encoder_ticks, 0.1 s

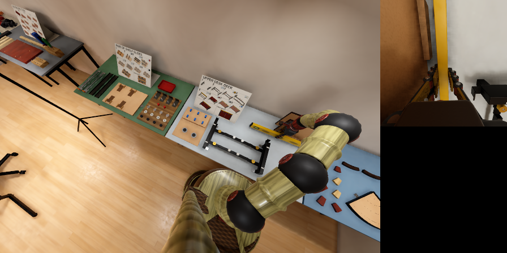R joints 24 55 24 64 1 35 65, 677 -279 54, 2 0 -100, -100 -1 -2, 21. Torso joints 425. Base. Camera 37 212 1054, 36 18 -92, 44 -90 -1
2316,2678,2321,2775,2056,2450,2792,21,425,0,0,2048

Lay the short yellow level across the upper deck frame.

2298,2604,2330,2831,2048,2465,2817,0,426,0,0,2048
